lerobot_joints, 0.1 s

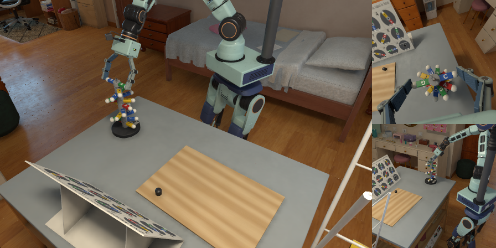R joints 59 37 64 110 134 -25 8, 616 -28 1088, 52 18 -84, 34 -94 1, 127. Torso joints 433. Base. Camera 892 942 1641, -42 -66 -63, -84 55 -2
{"j1.pos": 58.6, "j2.pos": 37.5, "j3.pos": 64.0, "j4.pos": 110.3, "j5.pos": 133.8, "j6.pos": -25.2, "j7.pos": 8.1, "grip.pos": 92, "t1.pos": 432.6, "forward.pos": 0.0, "left.pos": 0.0, "turn_left.pos": 0.0}

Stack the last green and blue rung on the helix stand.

{"j1.pos": 57.5, "j2.pos": 37.8, "j3.pos": 62.4, "j4.pos": 110.6, "j5.pos": 132.8, "j6.pos": -24.1, "j7.pos": 9.0, "grip.pos": 81, "t1.pos": 432.7, "forward.pos": 0.2, "left.pos": 0.0, "turn_left.pos": 0.0}
